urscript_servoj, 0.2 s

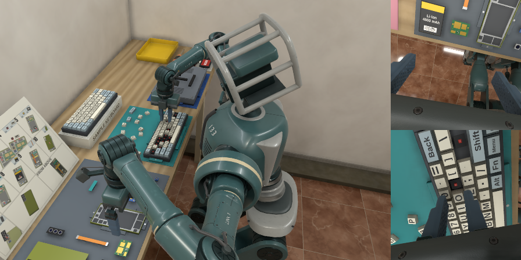R joints 117 61 -116 126 -81 82 -28, 362 -243 53, 0 0 -100, -100 2 0, 24. L joints 10 111 18 125 -57 99 -141, 289 344 205, 0 0 -100, 0 -100 0, 110. Torso joints 263. Base. Camera 35 795 887, 14 -76 -64, -97 -22 4
servoj([2.0418, 1.0705, -2.0181, 2.1951, -1.4079, 1.4257, -0.4929]) # right
rq_move(199) # right
servoj([0.1691, 1.9369, 0.3101, 2.1749, -0.9908, 1.7322, -2.4616]) # left
rq_move(0) # left
set_torso([0.263])
set_base([0.000, 0.000, 0.0000])

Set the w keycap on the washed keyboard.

servoj([2.0075, 0.9546, -2.0189, 1.9797, -1.3759, 1.4016, -0.5771]) # right
servoj([0.1680, 1.9373, 0.3100, 2.1751, -0.9912, 1.7311, -2.4616]) # left
